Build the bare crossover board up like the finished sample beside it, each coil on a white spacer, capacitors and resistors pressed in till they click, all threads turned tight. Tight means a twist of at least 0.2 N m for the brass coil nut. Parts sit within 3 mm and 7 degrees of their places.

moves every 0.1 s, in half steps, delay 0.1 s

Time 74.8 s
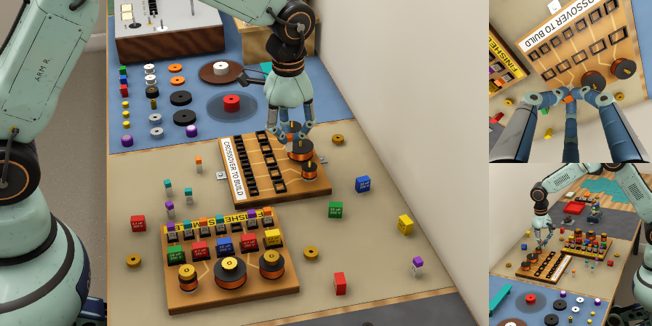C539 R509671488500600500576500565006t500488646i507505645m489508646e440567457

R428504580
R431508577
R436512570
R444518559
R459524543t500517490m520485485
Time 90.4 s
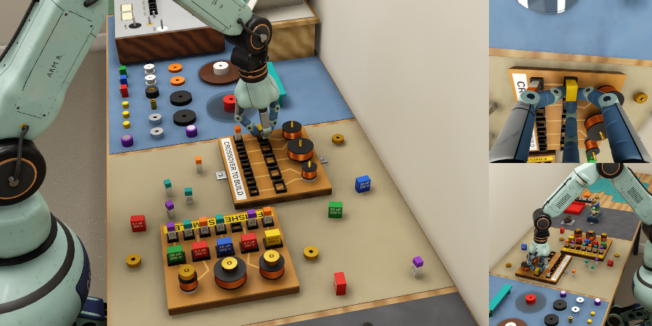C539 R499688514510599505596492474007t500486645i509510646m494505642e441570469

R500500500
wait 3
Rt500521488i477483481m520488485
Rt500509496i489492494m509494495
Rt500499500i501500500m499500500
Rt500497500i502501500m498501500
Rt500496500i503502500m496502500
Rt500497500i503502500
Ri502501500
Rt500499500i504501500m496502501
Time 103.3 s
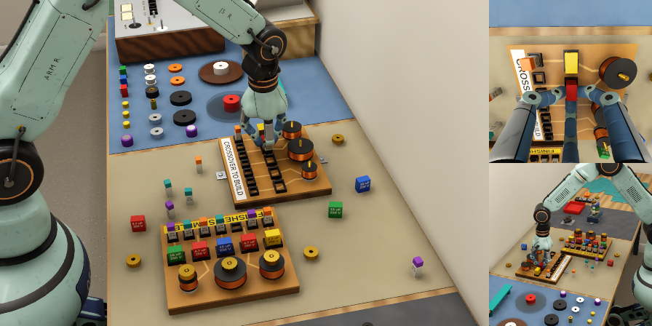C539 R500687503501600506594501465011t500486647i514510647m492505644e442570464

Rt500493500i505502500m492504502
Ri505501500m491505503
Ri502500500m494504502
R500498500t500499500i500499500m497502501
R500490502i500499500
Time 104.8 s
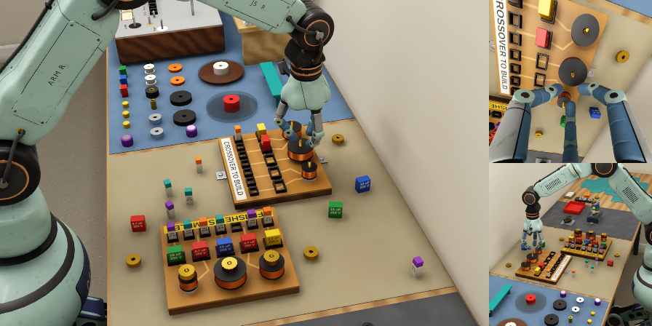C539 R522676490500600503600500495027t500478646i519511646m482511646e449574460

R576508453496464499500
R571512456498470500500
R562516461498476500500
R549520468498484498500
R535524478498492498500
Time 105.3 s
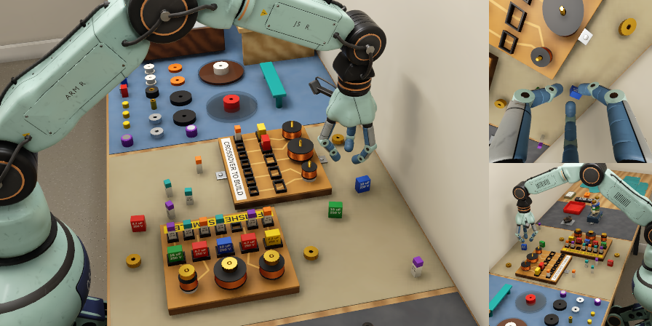C539 R543679477499600500596500527027t500478646i519511646m482511646e464589457

R521522488
R509520496500498500500
R502510498
hold
R500500500
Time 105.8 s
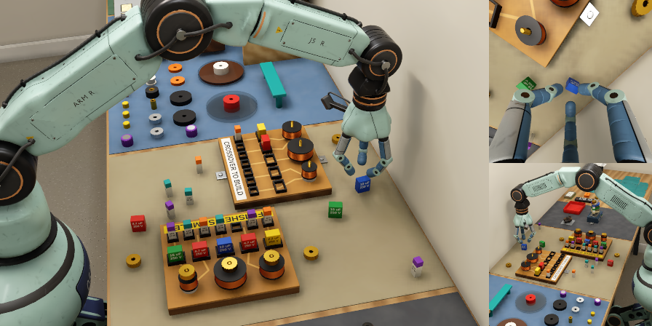C539 R547683474500600500595500530027t500478646i519511646m482511646e467593456

hold
hold
R500510500500502500500
R502520498
R502530498
R500534500
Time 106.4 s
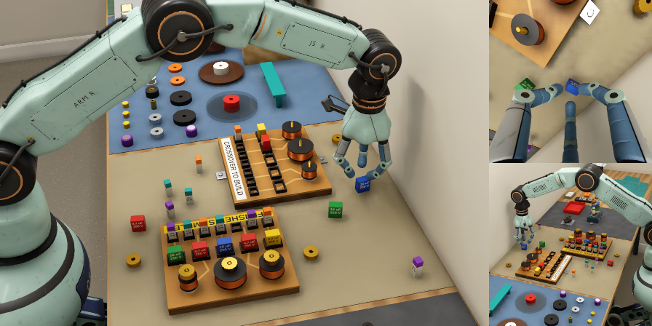C539 R547686474500600500596500529027t500478646i519511646m482511646e468595457

R500528500
R500518500
R500508500
R500502500
hold
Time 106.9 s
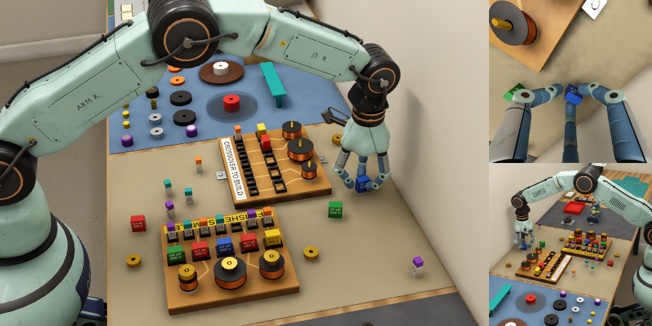C539 R547692474500600500596500529027t500478646i519511646m482511646e469597457

hold
Rt500505500i496498500m503498501
hold
Rt500505500i496498500m504498500
Rt500505500i496498500m505497500
Rt500505500i496498500m505497500
Rt500505500i500500499m500500499
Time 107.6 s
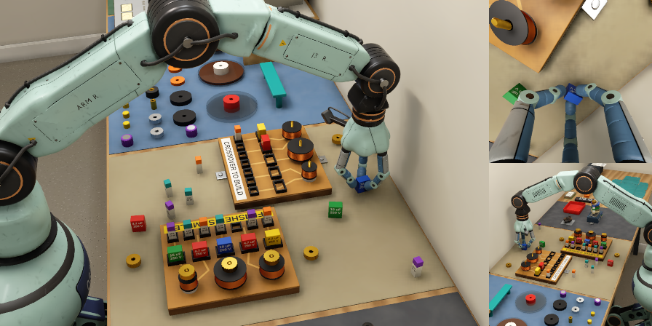C539 R547692474500600500596500529018t500484647i515509647m485509647e469596457

Rt500504498i494496497m507496496
Rt500510494i485491491m516491490
Rt500516490i476487485m524487485
Rt500517490i476487484m524487484
R500496500t500516491i476488485
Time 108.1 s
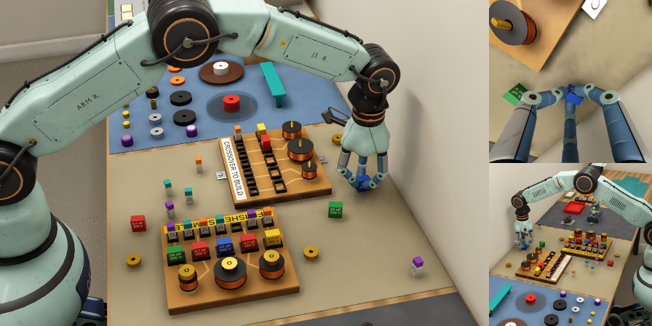C539 R547692474500600500596500529012t500488645i514507646m487507646e469596457

R500488500t500515491m523488485
R498474502m523489485
R493460503500496500500
R482448507500480500500
R469438513500462500500
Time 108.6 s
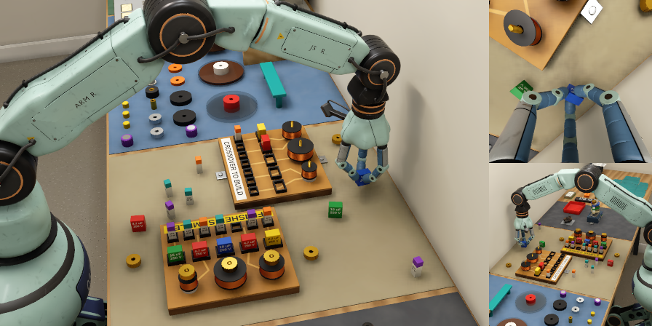C539 R547686474500600500595500530011t500488645i513507646m487506646e467594457

R449444521500444500500
R429456530500426500500
R418472536500416500500
R414484535500416502500i476489485m524489485
R412496537500414502500
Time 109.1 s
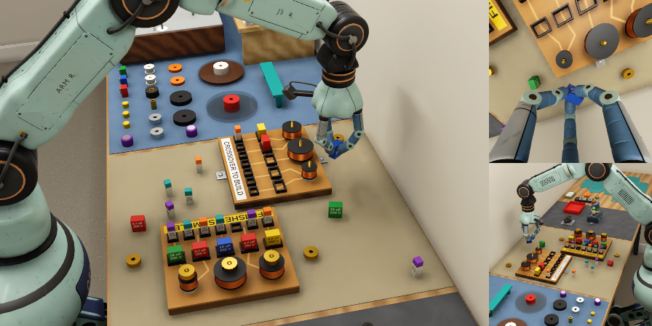C539 R531673481501600500563499577011t500489645i513507646m487506646e454578458

R414504537500414502500
R418510536500424502500
R427516531500438502500
R443522524502454502500
R460528517502472500500i475490485m524490485
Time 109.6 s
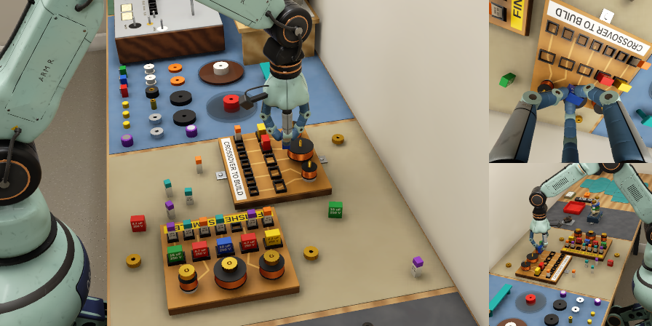C539 R509675490501600500495501600011t500489645i513507646m487507646e441568459

R476528510500488500500
R489522504
R496514501500500502500
R500506500
hold
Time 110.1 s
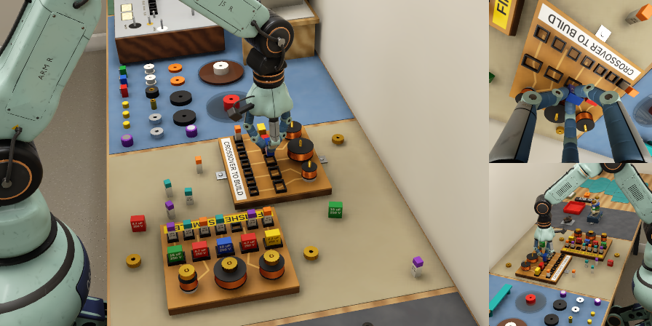C539 R502681493500600500482500598011t500489645i513507646m487507646e440567460

hold
R500500500
Rt500514492i475490484m525490484
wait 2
R500502500502500500500t500518489i469487478m530487478
R502508500506498503500t500520488i468486476m532486477
R502510498507498505500m532486476
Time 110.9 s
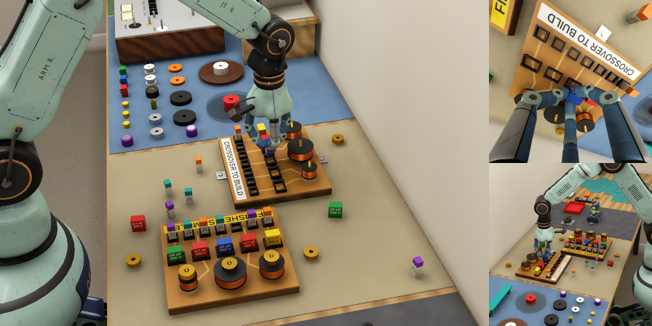C539 R502682493500600501482499598010t500489645i513508646m488507646e441568460

R502510498505500505500t500519488
R502512498
R500512500
R500510500
R500510500i467485475m532486476
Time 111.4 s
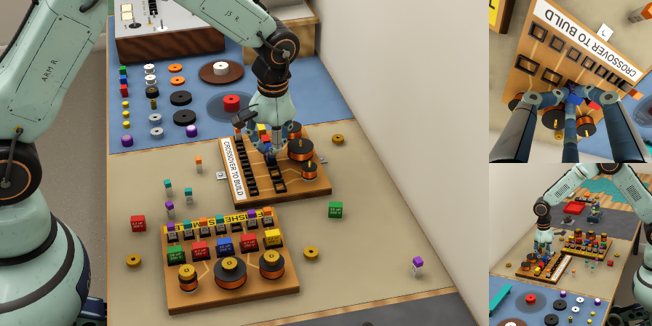C539 R503685493497600504482496598010t500490645i513508646m488507646e443569460

R500512500
R500512502
R500514502
R498518502
R498520502t500518489i468486476
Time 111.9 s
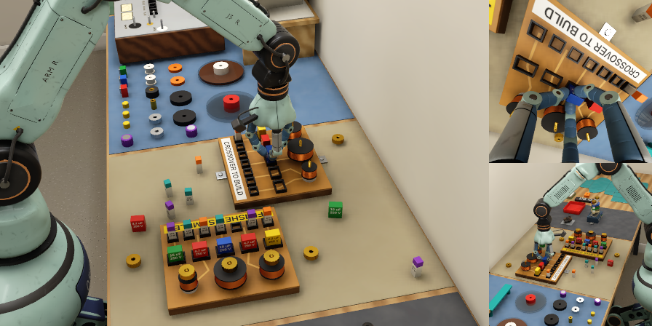C539 R503686493497600504482496598010t500490644i513507645m488507646e444570461

R500524502
R500524502500500500500t500520487i471483478m530483477
R499526504
R499530504
R504502503500500500500
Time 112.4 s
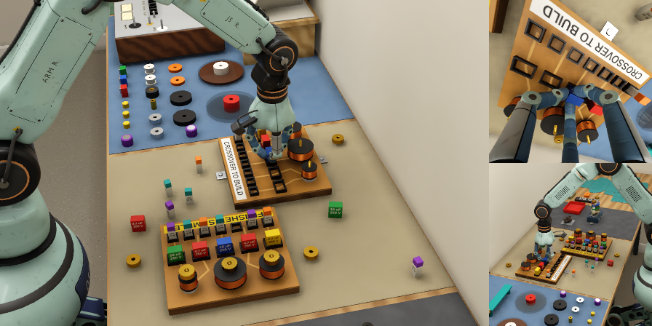C539 R503688493498600505482495598009t500490644i514505645m488505645e444570461

R501500504
hold
R500502502
hold
hold
R500500500
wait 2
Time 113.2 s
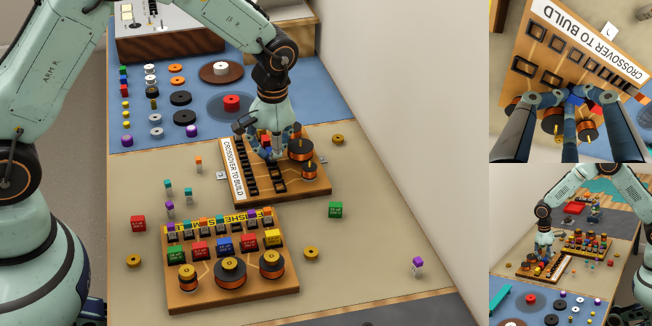C539 R503688493498600505482495598009t500490644i514505645m488505645e444570461

hold
hold
Rt500511494i482491490m518491489
Rt500501499i498499499m502499499
Rt500498500i501501500m499501500
Rt500497500i503502500m497502500
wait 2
Rt500499500
Rt500497501i500501500m499502500
R500496502t500495502i500502501m498502501
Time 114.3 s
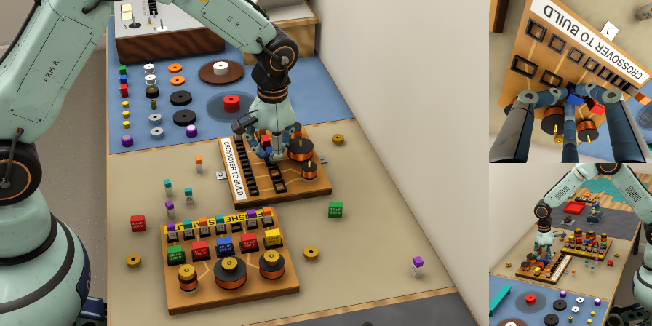C539 R503688493498600505482495598017t500486644i517508646m484507646e444570461

R500486502500500502500t500495502
R502472498
R510458490t500498501i500501500m499501500
R524454472500498500500
R542464447
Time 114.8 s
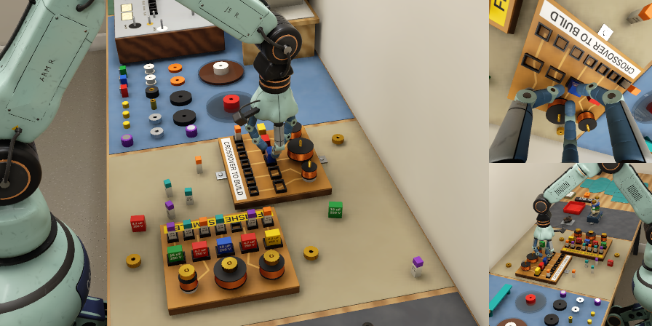C539 R504680491497600505481495598023t500480646i517510647m482509647e442568459

R558478429498496498500
R564490420498494498500
R566496419498494498500
R566500417498494498500
R566500419498492498500
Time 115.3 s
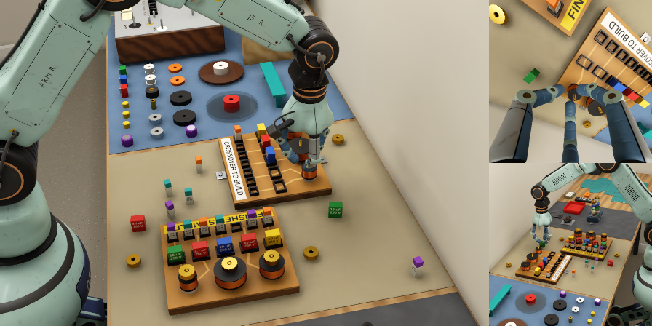C539 R521676471498600504477496597024t500480647i517510647m482510646e447570453

R566500417496492497500
R566502417497494495500
R566502421499494496500
R566500419498494498500
R566500419496494497500
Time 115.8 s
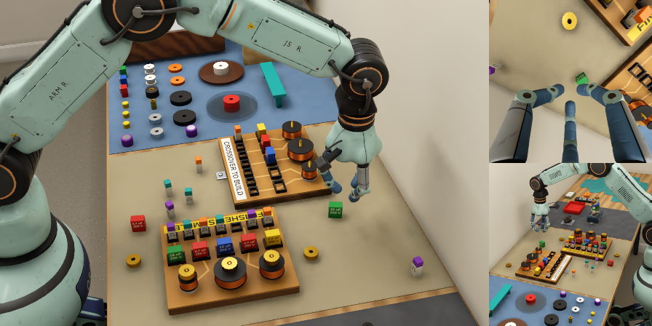C539 R539676448500600502470498595024t500480647i517510647m482510646e457579445

R566502419497492495500
R566504421499494496500
R561506424498496498500
R553508433498496498500
R545512445
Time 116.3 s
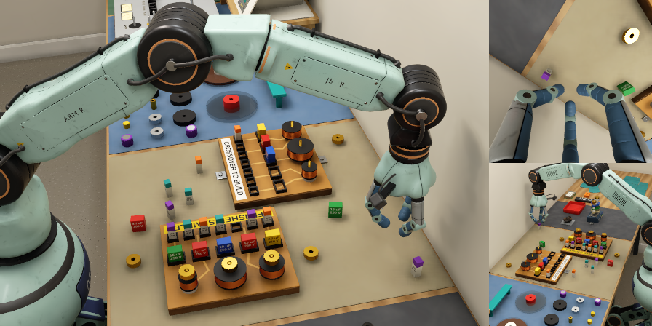C539 R556677427502600501465500594024t500480647i517510647m482510646e469594436

R534516458
R524520470
R513520482
R507514493
hold
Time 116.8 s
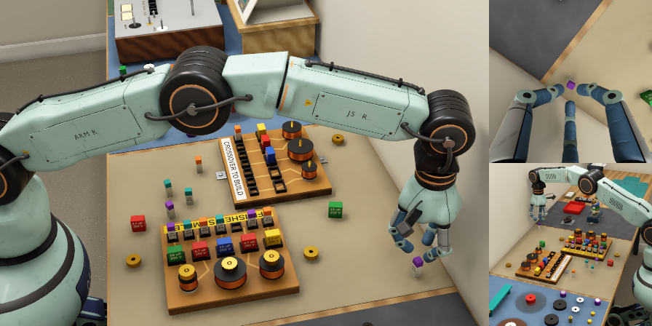C539 R563681418502600500464500593024t500480647i517510647m482510646e476609430

R500502500
hold
hold
hold
R500508500500500502500m501500500
R498518500499502504500
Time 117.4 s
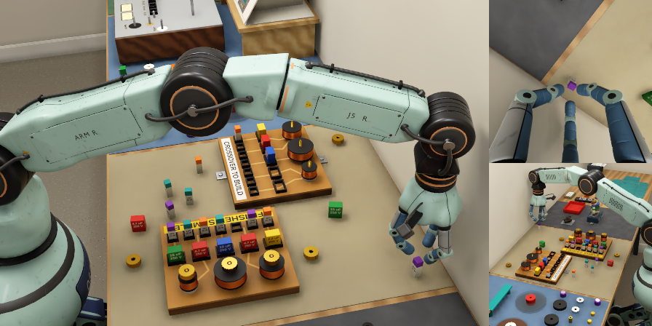C539 R563682417502600500464501593024t500480647i517510647m482510646e476610430

R498528502499502504500
R500532502
R500528500500500502500
R500518500
R500508500
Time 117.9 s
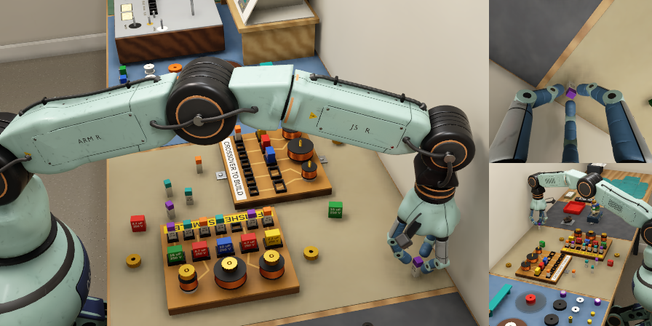C539 R563688418500600500465500594024t500480647i517510647m483510646e478614430

hold
hold
Rt500505500i496498500m504498500
hold
Rt500505500i496497500m504498500
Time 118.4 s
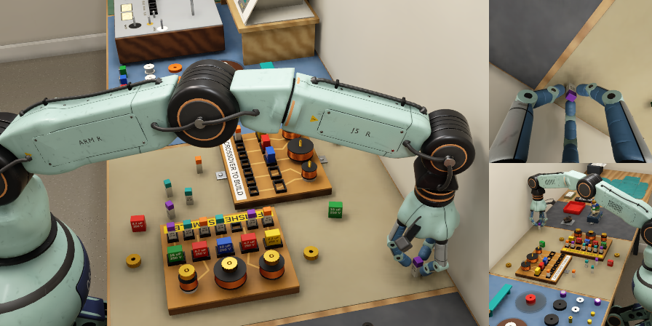C539 R563689418500600500465500594019t500483647i516509647m484509647e478614430

Rt500505500i496497500m504498500
Rt500505500i496497500m504497500
Rt500505500i499500500m501500500
Rt500506497i491495495m508495495
Rt500511493i483491489m517491489
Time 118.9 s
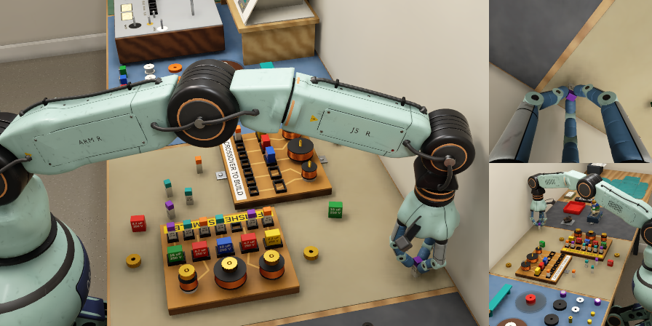C539 R563689418500600500465500594011t500489647i513507648m487508647e478614430

R500500500t500516490i477487484m523487484
R500490500t500515491m522488486
R500480502t500514492i478489486m521489486
R492468509
R484458519
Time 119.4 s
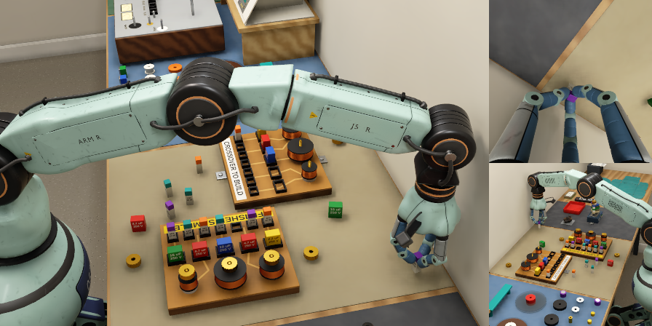C539 R562686418500600500465500594007t500490645i511505646m489506646e478613430

R469454535
R454460550500502500500
R443468565500504500500
R435474577500504500500
R432482579500504502500
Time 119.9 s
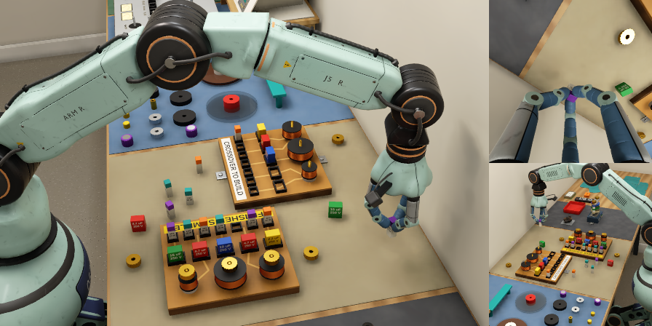C539 R551676431500600500467500594007t500490645i511505646m489506646e469594436

R431488579500506502500
R431494577500506502500
R431498579500506502500i478490486m521490486
R430500581
R432498579502504500500
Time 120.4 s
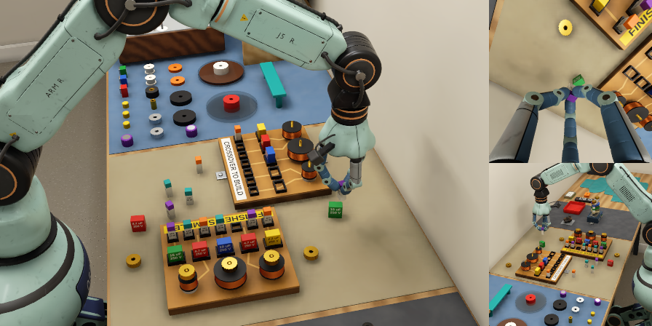C539 R532674453500600499472501596007t500490645i511506646m489506646e455577446

R431498579502506500500
R430500581500506502500
R432500581500504502500
R432500581502504500500i478491486m522491486
R431500579502506500500
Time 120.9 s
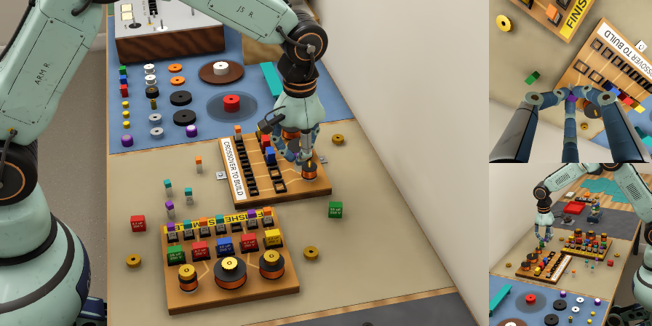C539 R513674475500600499476501597007t500490645i511506646m489506646e443568453

R431500579500506502500
R432500579500504502500
R435502575502504500500
R441504568
R449508558
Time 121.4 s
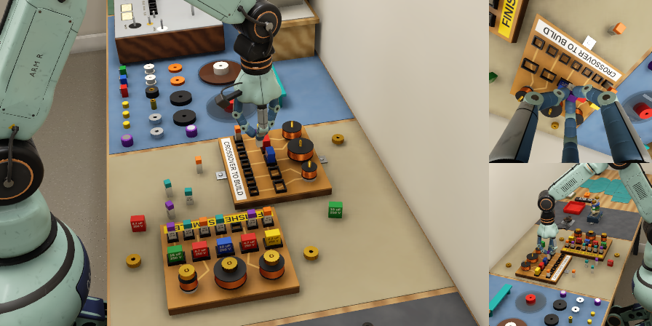C539 R493675498500600500481500598007t500491645i511506646m489506646e433563460

R461514548500502502500
R469518535
R482518521
R490516508t500513492i477491485m522491486
R497510504
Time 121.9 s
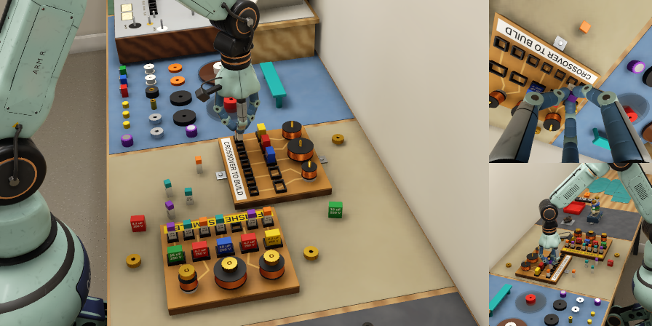C539 R486679506499600499482501598007t500491645i511506646m489506646e433563463

hold
hold
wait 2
R500502498504500501500
R500508498508504503500
R501510496509506506500t500512493m523492486
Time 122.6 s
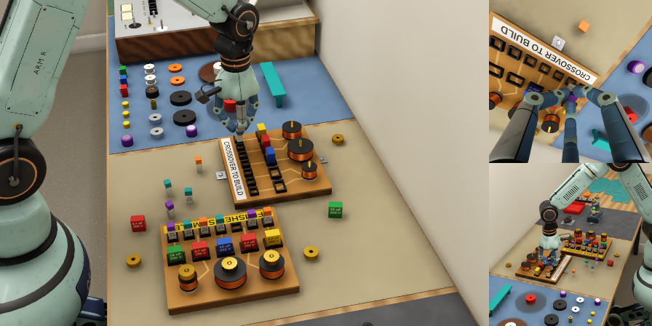C539 R486680507499600501482499598007t500491645i511506646m489506646e433564463

R502512498
R502512500
R500510500
R498510500
R500512500i476492485
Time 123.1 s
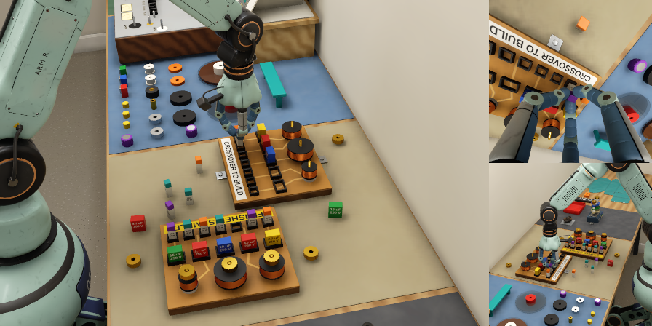C539 R486682506497600505484495599007t500491645i511506646m489507646e435565463

R500512500
R500512500
R500514500
R500516500
R498518500t500510495
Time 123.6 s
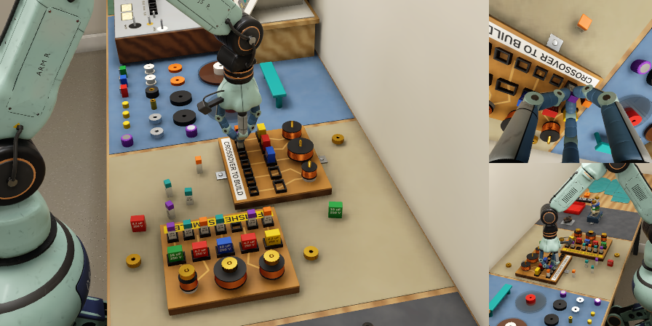C539 R486685506497600505484495599007t500492644i511507646m489507646e436566464

R498518500
R500522500
R502500502500500500500t500513492i479488486m520488486
R500500502
hold
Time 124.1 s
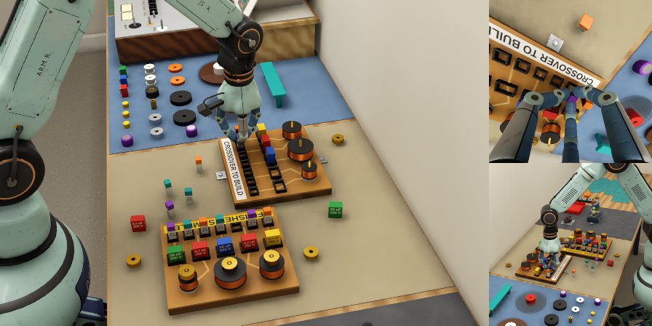C539 R486685506497600505484494599007t500491645i511506646m489507645e436566464

hold
hold
hold
R500500500
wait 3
Rt500513493i479490487m519490488
Rt500506497i490495495m510495495
Rt500499500i500500501m500500501
Rt500498500i502501500m498501500
Rt500496499i503502499m497502499
Rt500496500i503502499m497502499
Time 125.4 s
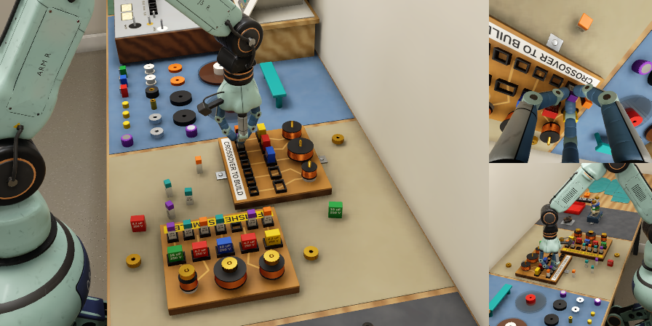C539 R486685506497600505484495599010t500489645i513506647m487507646e436566464

Rt500497500
Rt500497501
Rt500496501i501501501m499501501
R500494500t500496501i501501501m499501501
R500484500t500497501i501501501m499501501
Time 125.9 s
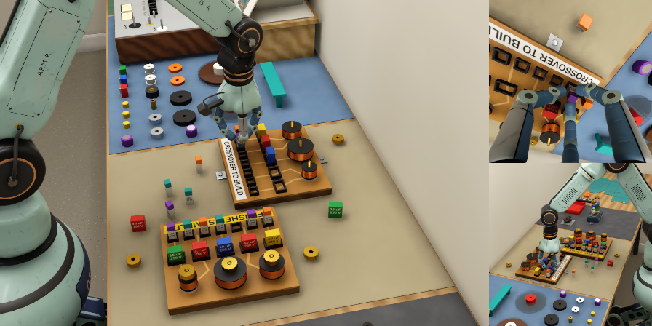C539 R486685506497600505484495599020t500482646i517509646m484509646e436565464

R496474499i500501500
R493464495i500501500
R473468479498504500500
R447482458496508499500
R429494442496510499500
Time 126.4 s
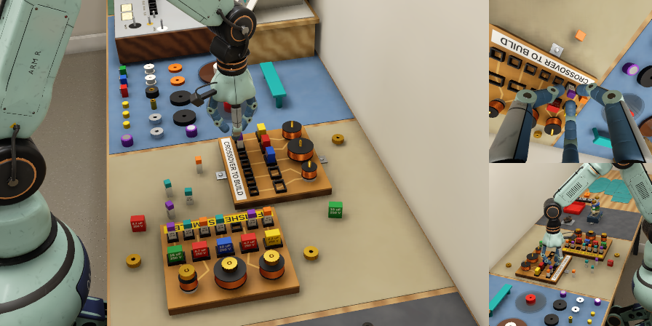C539 R482678503498600504486495599022t500481646i517510647m484510646e431562460

R423498435496514499500
R419498434496516499500
R420498436496514499500
R426500439496512499500
R436502448496512501500
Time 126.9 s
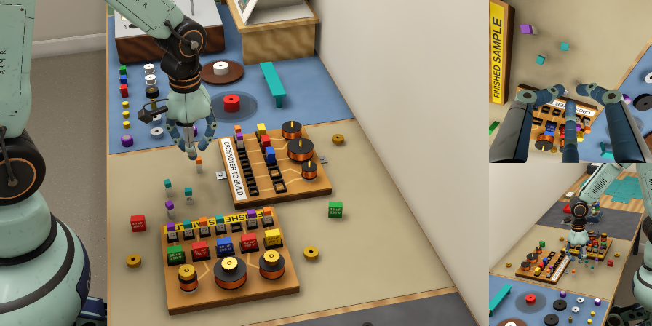C539 R459677484500600501500499600022t500481646i517510647m484510646e411552446

R447504458496508501500
R461510468498504500500
R475514479
R488516490
R496514497
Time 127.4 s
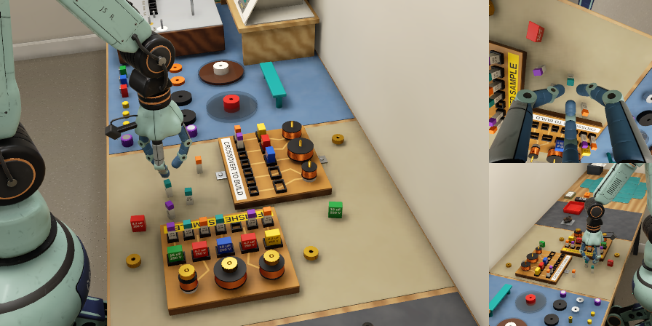C539 R450680476500600500504500600022t500481646i517510647m484510646e406551442

hold
hold
hold
hold
R502504500500488500500
R500508500500476500500
